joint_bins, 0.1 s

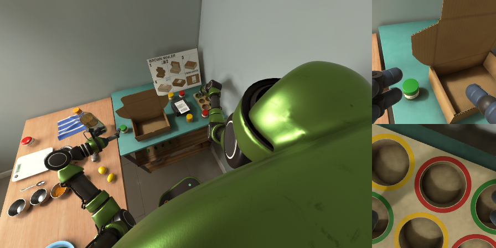R joints 39 24 69 28 -60 114, 573 -594 839, 6 -24 -97, -97 -24 0, 117, tips 0 -68 146, 12 67 147, -12 67 147. L joints 9 5 113 71 -102 46, 575 108 1052, 68 -54 -50, -62 -79 0, 65, tips 0 42 145, 12 -41 147, -12 -41 147. Torso joints 665. Base. Camera 88 -40 1654, 41 -29 -87, -58 -81 0

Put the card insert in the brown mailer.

128 128 125 129 130 127 192 128 131 128 128 124 128 128 125 128 128 128 128 128 128 128 134 128 128 128 128 128 128 128 128 128 128 128 128 128
